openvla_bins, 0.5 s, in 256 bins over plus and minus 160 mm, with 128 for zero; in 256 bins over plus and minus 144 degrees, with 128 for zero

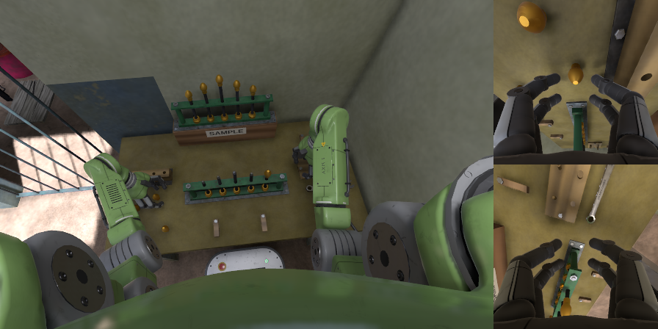R 205 4 796, -1 44 90, 41 82 -40, 40, tips 18 -28 147, 18 28 146, -18 28 146, -18 -28 146. L -339 118 872, 30 42 86, 2 -90 43, 46, tips 18 31 147, 18 -31 146, -18 -31 146, -18 31 146. Base. Camera 880, 0 -43 -90

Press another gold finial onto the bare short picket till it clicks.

128 128 128 128 128 128 81 128 128 128 128 128 128 128 128 128 128 128 128 128 130 132 128 128 128 13 128 122 128 128 136 128 128 138 128 128 120 128 128 128 128
